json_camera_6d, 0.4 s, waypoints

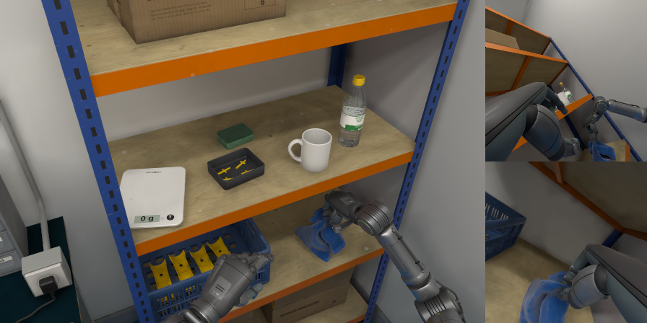R 276 186 1366, -14 55 82, -32 -81 49, 0, tips 18 41 149, 20 62 150, 7 53 75, -12 51 67, -26 49 60. L 47 256 951, 54 5 84, -34 93 16, 35, tips 18 -19 148, 18 -92 149, 7 -52 89, -12 -48 79, -25 -46 71. Camera 1682, -2 -79 -62
{"right": {"position": [0.276, 0.186, 1.366], "rotation": [-0.937, 0.193, -0.290, -0.319, -0.809, 0.493], "gripper": 0.000, "thumb": [0.018, 0.041, 0.149], "index": [0.020, 0.062, 0.150], "middle": [0.007, 0.053, 0.075], "ring": [-0.012, 0.051, 0.067], "little": [-0.026, 0.049, 0.060]}, "left": {"position": [0.047, 0.256, 0.951], "rotation": [0.772, 0.373, -0.515, -0.339, 0.927, 0.164], "gripper": 0.035, "thumb": [0.018, -0.019, 0.148], "index": [0.018, -0.092, 0.149], "middle": [0.007, -0.052, 0.089], "ring": [-0.012, -0.048, 0.079], "little": [-0.025, -0.046, 0.071]}}

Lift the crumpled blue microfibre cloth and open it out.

{"right": {"position": [0.263, 0.186, 1.193], "rotation": [-0.884, 0.281, -0.374, -0.426, -0.814, 0.395], "gripper": 0.000, "thumb": [0.019, 0.056, 0.144], "index": [0.022, 0.048, 0.145], "middle": [0.007, 0.053, 0.075], "ring": [-0.012, 0.051, 0.067], "little": [-0.026, 0.049, 0.060]}, "left": {"position": [0.047, 0.256, 0.951], "rotation": [0.772, 0.373, -0.515, -0.339, 0.927, 0.163], "gripper": 0.035, "thumb": [0.018, -0.019, 0.148], "index": [0.018, -0.092, 0.150], "middle": [0.007, -0.052, 0.089], "ring": [-0.012, -0.049, 0.079], "little": [-0.025, -0.046, 0.071]}}
